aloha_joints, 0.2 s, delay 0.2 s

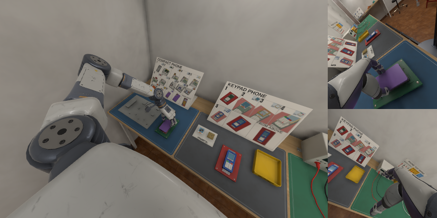R joints -7 76 44 125 -99 94 -155, 405 -425 1266, 0 0 -100, 100 0 0, 96, tips 15 -12 123, 21 106 124, 4 106 125, -13 107 122, -28 104 102. L joints 84 60 -126 92 -43 37 89, 452 285 899, 0 0 -100, -7 100 0, 43, tips 14 -18 124, 23 -75 125, 6 -78 125, -10 -43 56, -22 -41 51. Torso joints 833. Head 39 50. Camera 110 48 1540, 50 40 -77, 62 -78 0
[1.468, 1.053, -2.191, 1.608, -0.755, 0.638, 1.554, 0.45, 0.014, -0.018, 0.124, 0.023, -0.075, 0.125, 0.006, -0.078, 0.125, -0.010, -0.043, 0.056, -0.022, -0.041, 0.051, -0.130, 1.334, 0.764, 2.184, -1.724, 1.646, -2.701, 1.00, 0.015, -0.012, 0.123, 0.021, 0.106, 0.124, 0.004, 0.106, 0.125, -0.013, 0.107, 0.122, -0.028, 0.104, 0.102, 0.833, 0.673, 0.873]

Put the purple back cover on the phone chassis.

[1.447, 1.043, -2.186, 1.595, -0.748, 0.627, 1.542, 0.29, 0.016, -0.031, 0.122, 0.023, -0.071, 0.125, 0.006, -0.072, 0.124, -0.011, -0.043, 0.056, -0.022, -0.041, 0.051, -0.130, 1.333, 0.764, 2.184, -1.724, 1.646, -2.701, 1.00, 0.015, -0.012, 0.123, 0.021, 0.106, 0.124, 0.004, 0.106, 0.125, -0.013, 0.107, 0.122, -0.028, 0.104, 0.102, 0.833, 0.672, 0.873]
